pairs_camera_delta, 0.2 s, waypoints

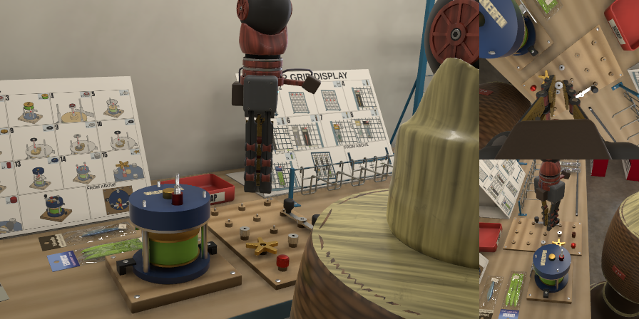R 32 33 822, -2 96 29, 10 -28 95, 15. Camera 385, 2 -96 -28

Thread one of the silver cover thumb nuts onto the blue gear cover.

position x=-18 y=-14 z=-28 rotation rx=+0.1 ry=-26.5 rz=-7.4 grip=-6
